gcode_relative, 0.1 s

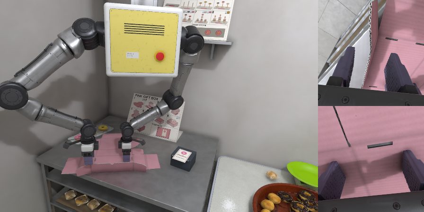R 148 65 15, 0 0 -100, -100 1 0, 91. L -3 254 107, 2 0 -100, 100 0 2, 49. Base. Camera -911 87 722, 92 -18 -34, -17 -98 5

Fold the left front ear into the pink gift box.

T1 G91 G1 X0.0 Y0.0 Z0.0 A0.0 B0.0 C0.0 S91.0
T2 G91 G1 X-17.1 Y10.9 Z-11.9 A-0.1 B0.4 C0.1 S54.0
